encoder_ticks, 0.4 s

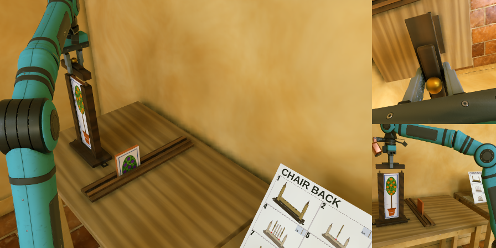R joints -59 15 67 0 98 -36, 436 632 376, 0 0 -100, -100 -9 0, 32. Camera 56 -557 911, 49 68 -55, 81 -59 0
1373,2215,2816,2047,3158,1638,32

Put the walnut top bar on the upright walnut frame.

1373,2208,2852,2047,3128,1638,0
